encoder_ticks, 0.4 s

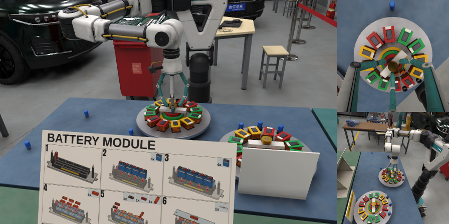R joints 81 51 -91 125 -101 87 75, 354 -137 81, 0 0 -100, -100 2 0, 46, tips 0 -30 199, 26 14 200, -26 15 199. Torso joints 383. Base. Camera 1269 -119 573, -87 -4 -49, -2 100 -4
2969,2632,1010,3471,900,3032,2905,46,0,-30,199,26,14,200,-26,15,199,383,0,0,2048

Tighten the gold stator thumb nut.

2978,2633,1000,3470,904,3025,2756,46,0,-30,199,26,14,200,-25,15,200,383,0,0,2048
